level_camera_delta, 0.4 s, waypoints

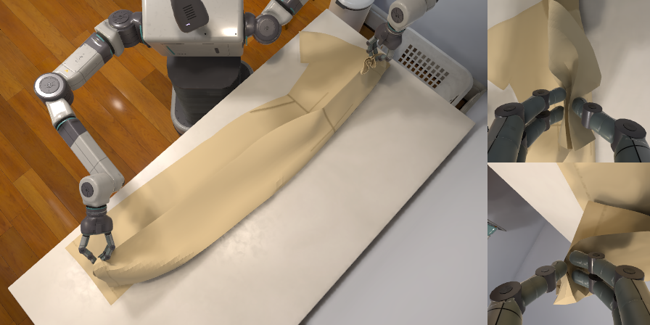R -463 1187 66, -6 50 -87, 87 46 20, 3, tips 0 -10 144, 12 9 144, -12 10 145. L 462 1101 752, -3 100 4, 61 5 -79, 5, tips 0 12 145, 12 -11 147, -12 -9 146. Camera 1351, 0 95 31, 100 0 0

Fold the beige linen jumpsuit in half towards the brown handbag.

R500502500500500500498t500516492i500491496m500489495 L501500501500499500495t500491496i500508497m500506498
